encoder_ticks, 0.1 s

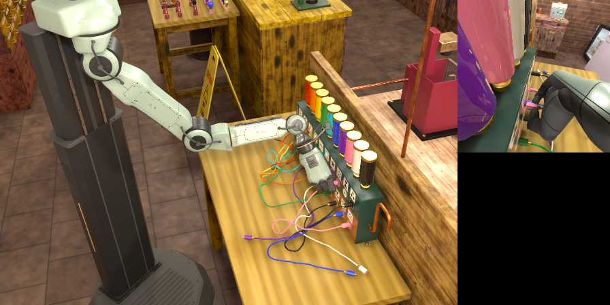R joints -44 33 63 -33 -75 105, 663 416 133, 25 37 -89, 67 -74 -12, 1, tips 19 41 128, 24 68 131, 8 55 75, -14 52 67. Torso joints 733. Base. Camera 1252 -810 1331, -52 60 -61, 78 62 -6
1550,2423,2761,1676,1192,3238,1,19,41,128,24,68,131,8,55,75,-14,52,67,733,0,0,2048

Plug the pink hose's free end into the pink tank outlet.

1548,2445,2721,1673,1208,3248,1,25,62,117,29,47,118,8,55,75,-14,52,67,733,0,0,2048
